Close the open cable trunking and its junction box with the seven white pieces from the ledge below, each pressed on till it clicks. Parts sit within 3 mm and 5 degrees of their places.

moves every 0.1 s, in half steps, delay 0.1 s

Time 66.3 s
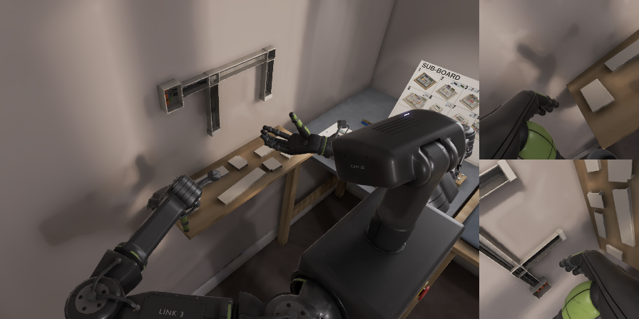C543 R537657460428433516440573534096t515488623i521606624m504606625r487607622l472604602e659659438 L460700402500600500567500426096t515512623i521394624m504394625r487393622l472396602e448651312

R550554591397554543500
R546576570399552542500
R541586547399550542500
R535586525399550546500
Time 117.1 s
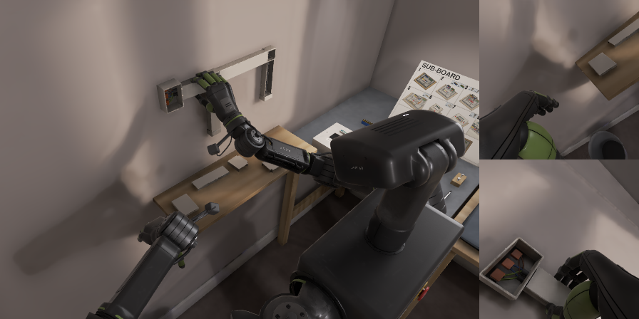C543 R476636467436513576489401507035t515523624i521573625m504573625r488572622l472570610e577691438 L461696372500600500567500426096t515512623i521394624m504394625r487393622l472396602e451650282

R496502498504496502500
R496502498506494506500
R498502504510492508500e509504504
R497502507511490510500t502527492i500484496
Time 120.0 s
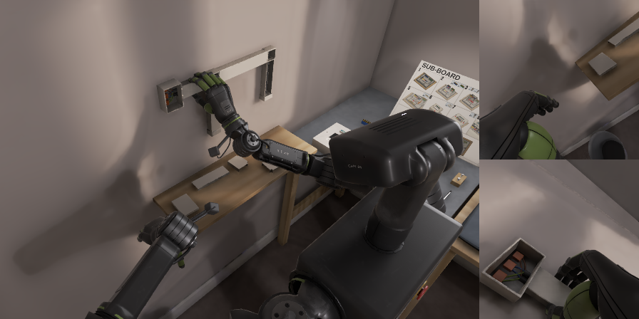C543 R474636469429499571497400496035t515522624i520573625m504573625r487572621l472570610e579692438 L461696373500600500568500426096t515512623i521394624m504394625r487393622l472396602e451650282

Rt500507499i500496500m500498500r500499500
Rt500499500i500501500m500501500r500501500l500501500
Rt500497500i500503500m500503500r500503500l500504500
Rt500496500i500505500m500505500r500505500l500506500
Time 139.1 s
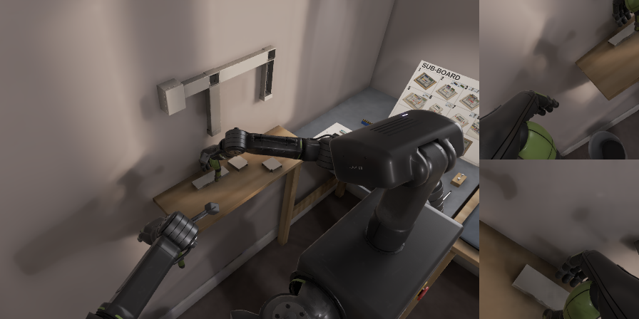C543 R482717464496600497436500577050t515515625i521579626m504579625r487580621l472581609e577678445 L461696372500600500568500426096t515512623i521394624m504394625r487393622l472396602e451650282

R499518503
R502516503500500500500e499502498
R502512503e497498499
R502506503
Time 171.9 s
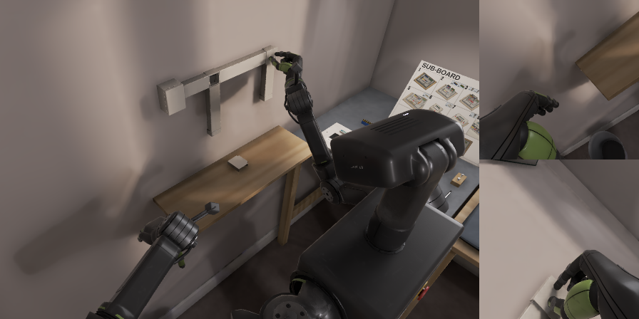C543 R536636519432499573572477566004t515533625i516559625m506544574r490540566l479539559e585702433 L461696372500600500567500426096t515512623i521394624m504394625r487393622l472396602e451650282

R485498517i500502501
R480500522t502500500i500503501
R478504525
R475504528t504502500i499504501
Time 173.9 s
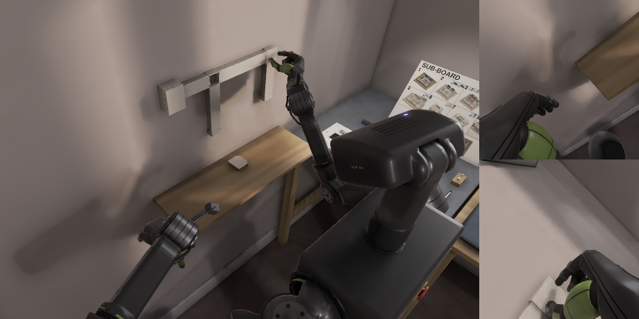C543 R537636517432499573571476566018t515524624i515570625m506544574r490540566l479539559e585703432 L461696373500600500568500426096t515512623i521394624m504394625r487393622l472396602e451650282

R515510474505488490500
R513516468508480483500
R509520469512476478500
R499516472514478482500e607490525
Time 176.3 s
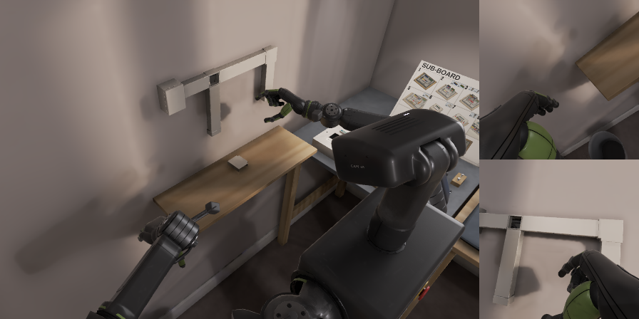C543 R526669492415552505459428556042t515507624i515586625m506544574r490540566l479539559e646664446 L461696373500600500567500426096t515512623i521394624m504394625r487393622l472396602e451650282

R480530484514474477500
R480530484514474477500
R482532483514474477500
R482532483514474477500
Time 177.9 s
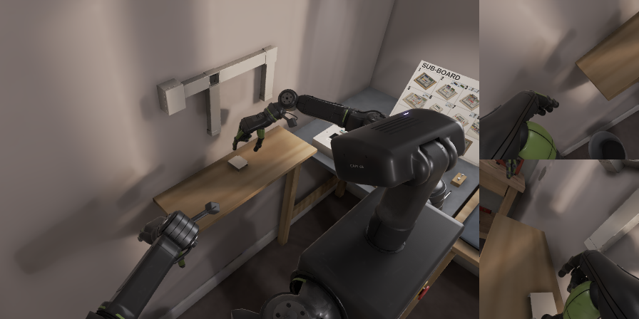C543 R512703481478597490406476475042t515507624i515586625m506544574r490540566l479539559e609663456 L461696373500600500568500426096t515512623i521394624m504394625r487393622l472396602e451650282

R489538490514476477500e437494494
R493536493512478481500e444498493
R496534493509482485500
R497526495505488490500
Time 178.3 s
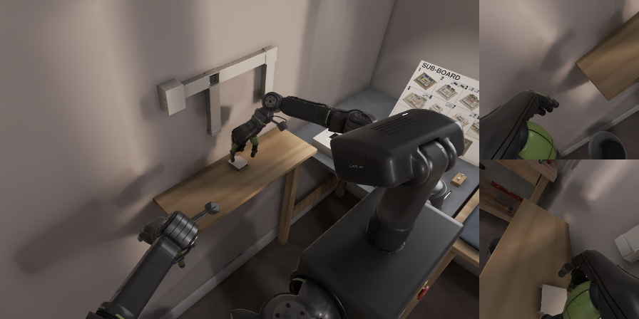C543 R510712479495600497410494457042t515507624i515586625m506544574r490540566l479539559e596662455 L461696373500600500568500426096t515512623i521394624m504394625r487393622l472396602e451650282

R500514496504494495500
R502506499
hold
hold
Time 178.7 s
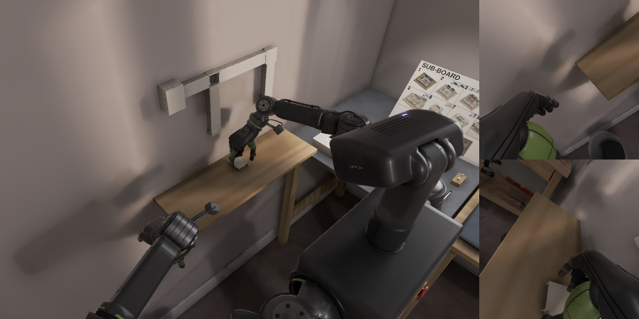C543 R509716479500600500413500451042t515507624i515586625m506544574r490540566l479539559e592663454 L461696373500600500567500426096t515512623i521394624m504394625r487393622l472396602e451650282

hold
hold
hold
R501496497
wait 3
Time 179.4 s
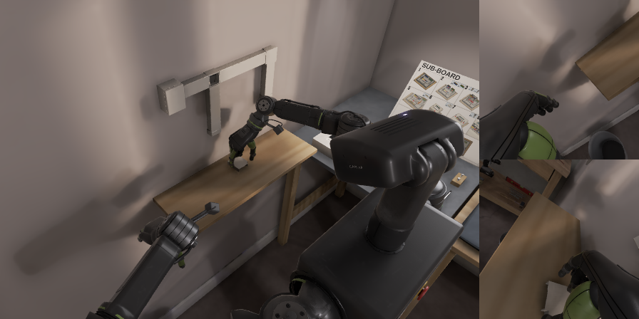C543 R509716479500600500412500452042t515507624i515586625m506544574r490540566l479539559e592663454 L461696373500600500568500426096t515512623i521394624m504394625r487393622l472396602e451650282

R503502498
R504506495
R504514495
R502518496
R502518499
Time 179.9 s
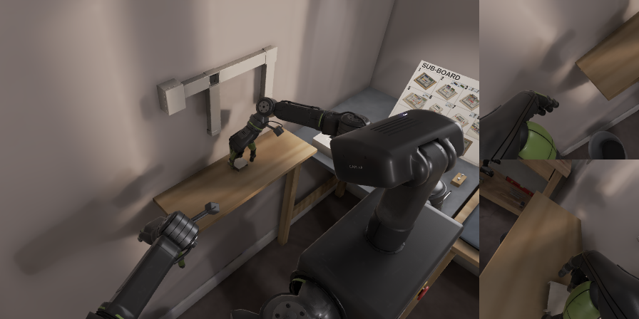C543 R510718478500600500412500452042t515507624i515586625m506544574r490540566l479539559e592664454 L461696373500600500568500426096t515512623i521394624m504394625r487393622l472396602e451650282

R502514499
R502510499
R502504499
hold
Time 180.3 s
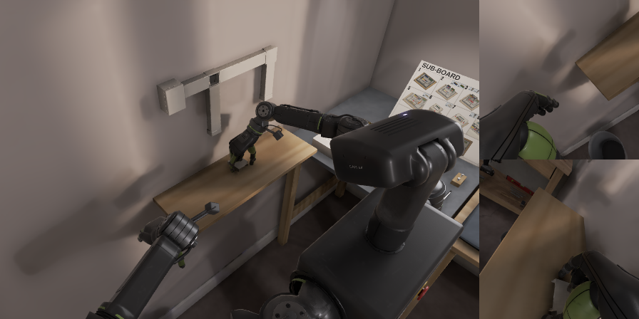C543 R509722478500600500412500452042t515507624i515586625m506544574r490540566l479539559e592665454 L461696373500600500568500426096t515512623i521394624m504394625r487393622l472396602e451650282

hold
Rt500512500i500488500
Rt500513500
Rt500512500i500488500
R504502500t500503500i500496500
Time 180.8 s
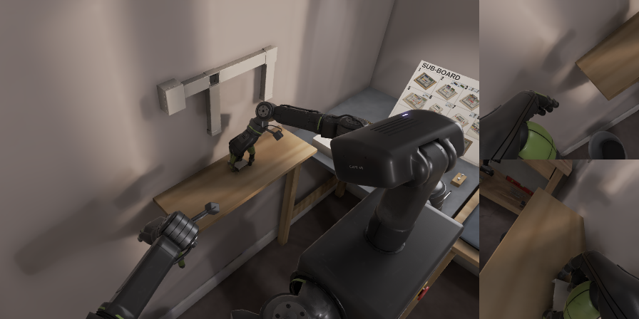C543 R509722478500600500412500452030t515516624i515579626m506544574r490540566l479539559e592666454 L461696372500600500568500426096t515512623i521394624m504394625r487393622l472396602e451650282

Rt500509498i501489498m500500497r500500498l500500498
Rt501517496i502481496r500500497
R504500500t501518496i502481496m500500497r500500497l501500497
R504494500t502520496i503479496m500500497r500500497
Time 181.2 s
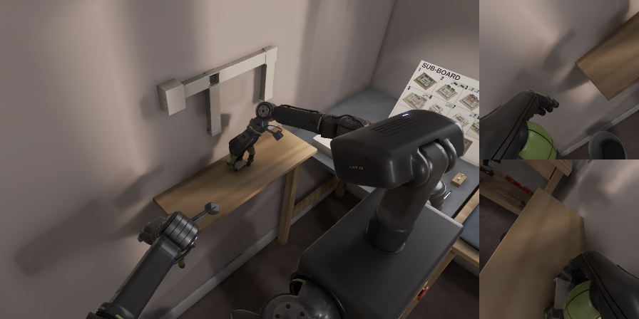C543 R509722478500600500412500452026t515519624i515576625m506544572r490540564l478539558e592666454 L461696372500600500568500426096t515512623i521394624m504394625r487393622l472396602e451650282

R502482499t501514497i501487497m500500497r500500497l501501498
R502466499t499487503i498513503m500500502r500501503l500500502
R502466499m500500502l500499503
R503480498m500500502
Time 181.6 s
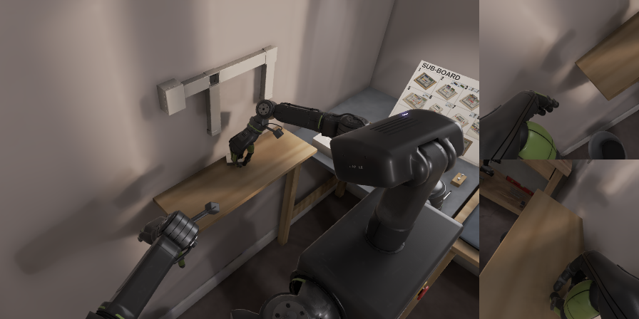C543 R509719478500600500412500452000t516536621i517558622m506544569r490540562l479540556e593664454 L461696373500600500567500426096t515512623i521394624m504394625r487393622l472396602e451650282

Rm500500502r500500502l500500502
R502498499
R502498499t500498500i500502500m500500502
R505492497500502500500t500487500i500513500m500500502
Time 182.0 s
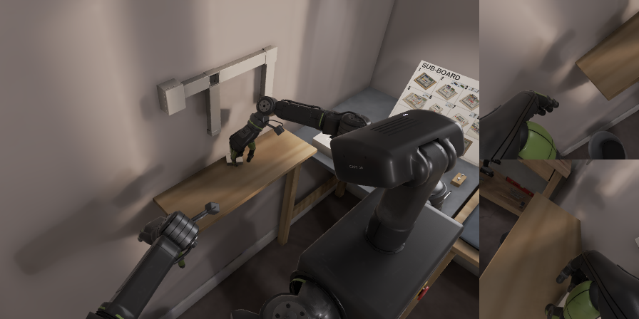C543 R510716478500600500412500452021t515521624i515572625m506543572r490541566l479539560e593663454 L461696373500600500568500426096t515512623i521394624m504394625r487393622l472396602e451650282

R510484496500504500500t500487500i500513500
R513476499498510501500
R514474500498516501500
R510478501498524501500
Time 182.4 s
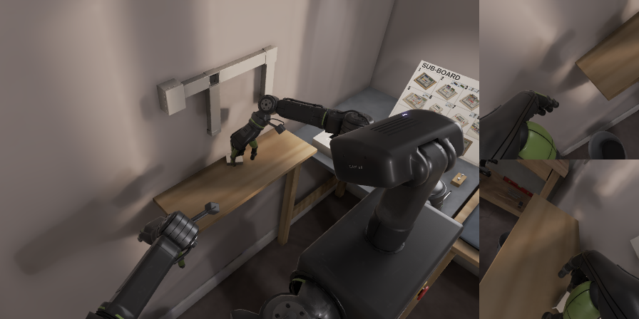C543 R511714478500600500411500455040t515509624i515585625m506543574r490541566l479539560e596662455 L461696373500600500567500426096t515512623i521394624m504394625r487393622l472396602e451650282

R507484503497532502500
R506490501495536503500
R504492502498536504500
R504494502498536504500
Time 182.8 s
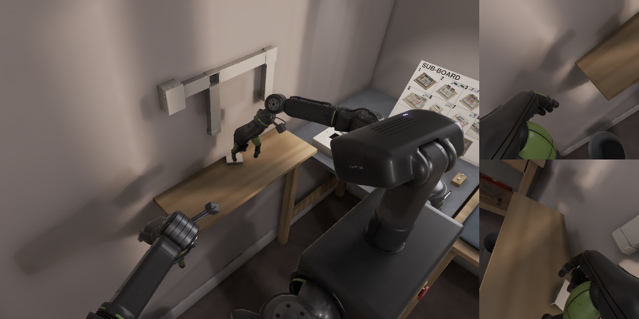C543 R512710478498600497403498476041t515508624i515586625m506543574r490541566l479539560e603661456 L461696373500600500568500426096t515512623i521394624m504394625r487393622l472396602e451650282

R502492503497538502500e523488502
R502494503497536502500e520484502
R502494503497536502500
R502496503497538502500
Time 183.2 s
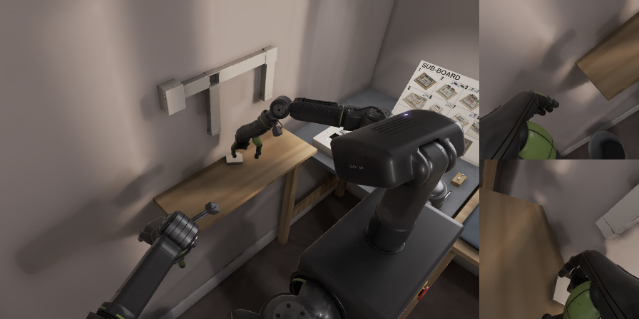C543 R512709479495600496400496503041t515508624i515586625m506543574r490541566l479539560e609658456 L461696373500600500568500426096t515512623i521394624m504394625r487393622l472396602e451650282

R501496502497538502500
R502496503497536502500
R500496504497536502500
R500498504497536502500
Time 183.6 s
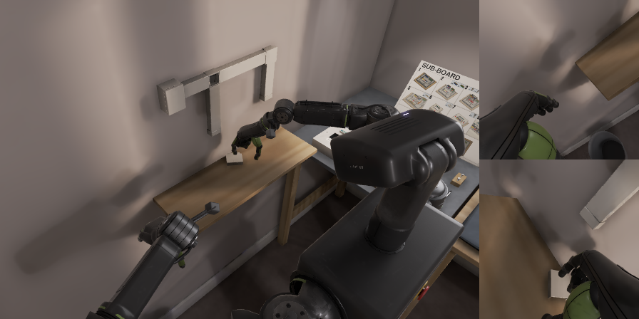C543 R513709481493600495405494530041t515508624i515586625m506543574r490541566l479539560e612656456 L461696373500600500568500426096t515512623i521394624m504394625r487393622l472396602e451650282

R500498504497538502500e498486501
R500498504497538502500
R499498503497536502500
R499498503497536502500
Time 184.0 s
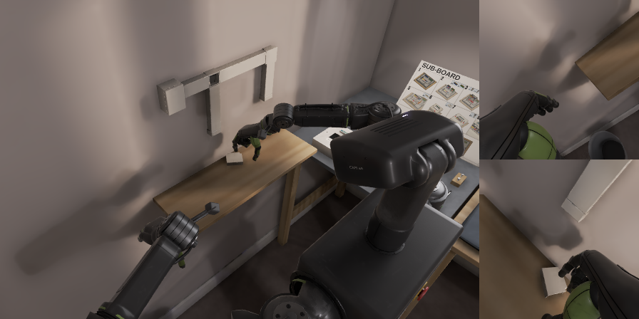C543 R512709482489599495417494555041t515508624i515586625m506543574r490541566l479539560e612654457 L461696373500600500568500426096t515512623i521394624m504394625r487393622l472396602e451650282

R500500504497538502500
R499500503498538504500
R499500503498538504500
R500500504497536502500
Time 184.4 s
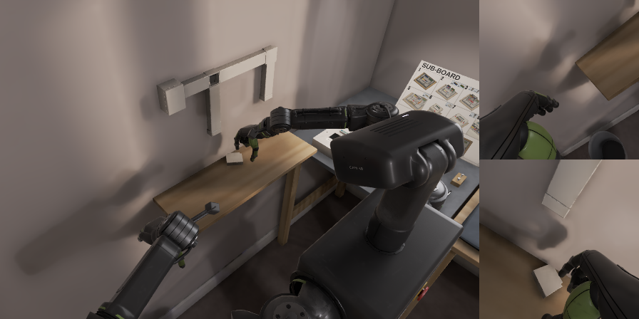C543 R512709483486599496435494576041t515508624i515586625m506543574r490541566l479539560e611654457 L461696373500600500568500426096t515512623i521394624m504394625r487393622l472396602e451650282

R499502503497536502500
R499502503497536502500
R499502503497536502500
R499502503497538502500e473498498
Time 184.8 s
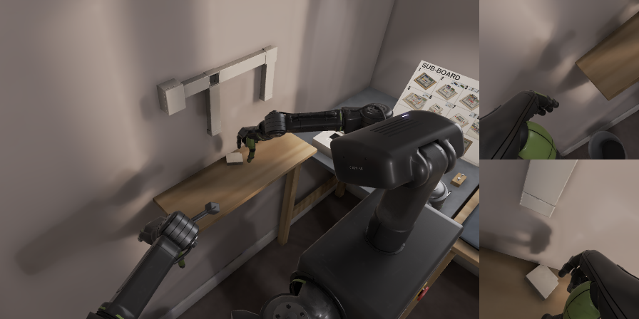C543 R511710484483599498458495591041t515508624i515586625m506543574r490541566l479539560e607656457 L461696373500600500568500426096t515512623i521394624m504394625r487393622l472396602e451650282

R499502503497538502500
R499500503497536502500
R499502503497536502500
R499504503497536502500
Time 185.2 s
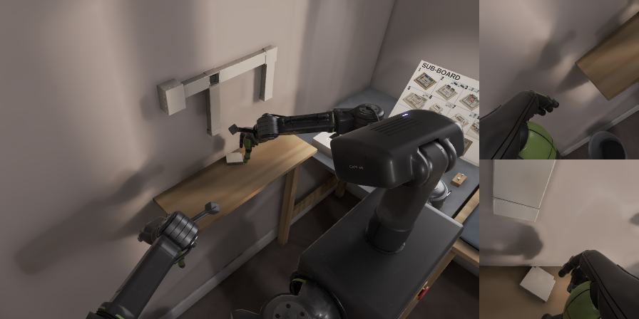C543 R511711485481598500485497599041t515508624i515586625m506543574r490541566l479539560e601656456 L461696373500600500567500426096t515512623i521394624m504394625r487393622l472396602e451650282

R498508504497534502500
R495512508498528501500
R493516511498520501500
R494516509498512501500
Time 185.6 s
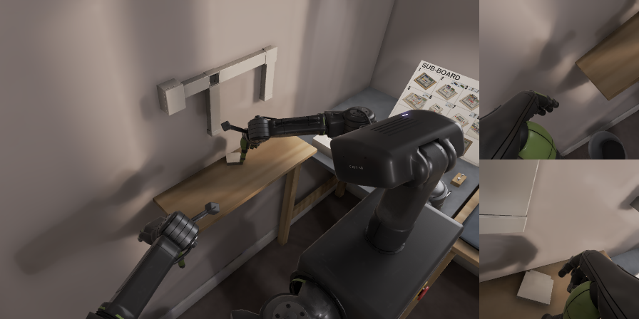C543 R510713486480598503510499599041t515508624i515586625m506543574r490541566l479539560e594658455 L461696372500600500567500426096t515512623i521394624m504394625r487393622l472396602e451650282

R495514508500506500500
R498508504
R501502502
hold
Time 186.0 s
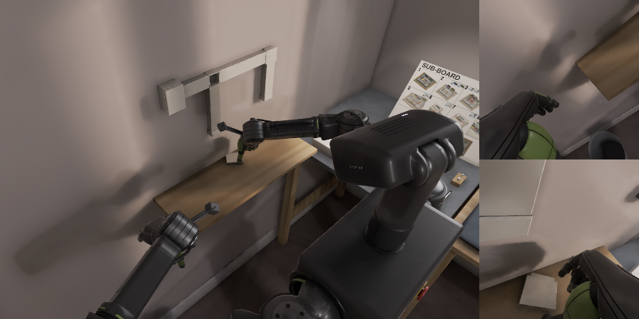C543 R508716488480598503516500599041t515508624i515586625m506543574r490541566l479539560e590660454 L461696373500600500568500426096t515512623i521394624m504394625r487393622l472396602e451650282

hold
hold
R501500502
R499506503e494496499
R501512502498500501500
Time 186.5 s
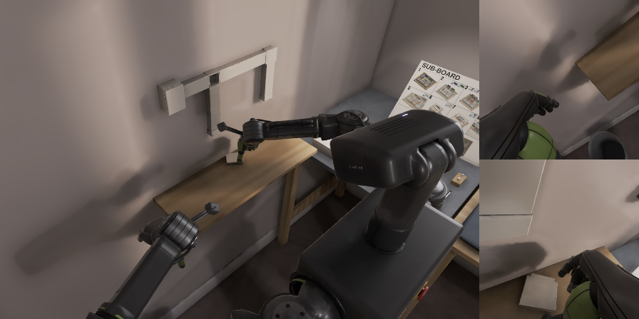C543 R508717489480598503516500599041t515508624i515586625m506543574r490541566l479539560e590660454 L461696372500600500568500426096t515512623i521394624m504394625r487393622l472396602e451650282

R501516502
R503518501
R502516499501500502500
R502510499
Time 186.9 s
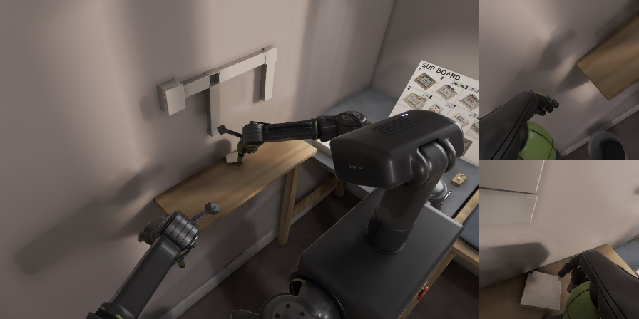C543 R508720489479598503516501599041t515508624i515586625m506543574r490541566l479539560e590661454 L461696373500600500568500426096t515512623i521394624m504394625r487393622l472396602e451650282

R502504499
R502500499
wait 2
Rt500513500i500487500
hold
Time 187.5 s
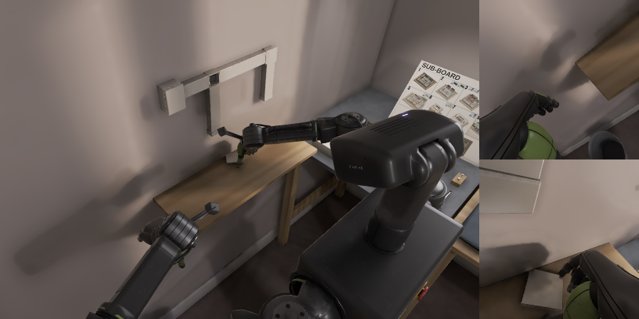C543 R508722489479598503516500599042t515508624i515586625m506543574r490541566l479539560e590662454 L461696372500600500567500426096t515512623i521394624m504394625r487393622l472396602e451650282

Rt500502500i500499500
Rt501507499i501494499m500500499r500500499l500500499
Rt501515498i502486498m500500497r500500497l500500497
Rt501520497i502480497l501500497
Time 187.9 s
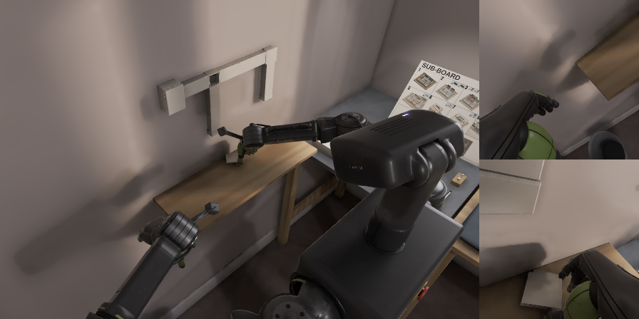C543 R508722489479598503516500599030t515516624i515578625m506543574r490541566l479539560e590662454 L461696372500600500568500426096t515512623i521394624m504394625r487393622l472396602e451650282

R503496501m500500497r500500497
R503494501t501521496i501480496m500500497r500500497l501501498
R503482501i502480496m500500497l500500498
R502466499m500500497r500500497l500500498
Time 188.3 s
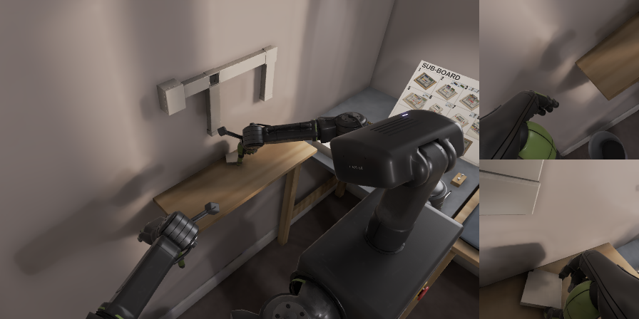C543 R508721489479598503516500599026t515518624i515576625m506543570r490541562l479540556e590662454 L461696372500600500568500426096t515512623i521394624m504394625r487393622l472396602e451650282

R502460499m500500497r500500497l500500498
R502464499
R502476499m500500497r500501497l500501498
R502488499
